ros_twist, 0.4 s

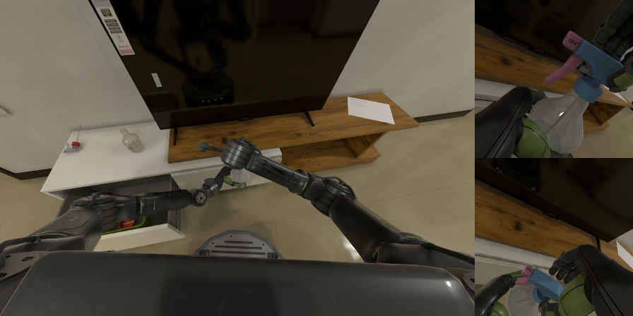R 441 8 617, 2 -1 -100, 98 -20 2, 42, tips 15 18 125, 21 76 125, 3 75 125, -12 76 122, -27 78 110. L 440 -6 491, 12 -93 -34, -99 -13 1, 68, tips 16 -5 124, 20 -88 125, 4 -87 126, -13 -87 122, -27 -85 109. Base. Camera 93 3 1140, 57 2 -82, 4 -100 0

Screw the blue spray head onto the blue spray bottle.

right_twist: {linear: {x: 0.001, y: 0.001, z: 0.052}, angular: {x: -0.01, y: 0.04, z: 0.80}}
right_gripper: {position: 0.042}
right_thumb: {thumb_x: 0.000, thumb_y: 0.000, thumb_z: 0.000}
right_index: {index_x: 0.000, index_y: 0.000, index_z: 0.000}
right_middle: {middle_x: 0.000, middle_y: 0.000, middle_z: 0.000}
right_ring: {ring_x: 0.000, ring_y: 0.000, ring_z: 0.000}
right_little: {little_x: 0.000, little_y: 0.000, little_z: 0.000}
left_twist: {linear: {x: 0.000, y: 0.000, z: 0.000}, angular: {x: 0.00, y: 0.00, z: 0.00}}
left_gripper: {position: 0.053}
left_thumb: {thumb_x: 0.000, thumb_y: 0.000, thumb_z: 0.000}
left_index: {index_x: 0.000, index_y: 0.000, index_z: 0.000}
left_middle: {middle_x: 0.000, middle_y: 0.000, middle_z: 0.000}
left_ring: {ring_x: 0.000, ring_y: 0.000, ring_z: 0.000}
left_little: {little_x: 0.000, little_y: 0.000, little_z: 0.000}
cmd_vel: {linear: {x: 0.000, y: 0.000}, angular: {z: 0.000}}
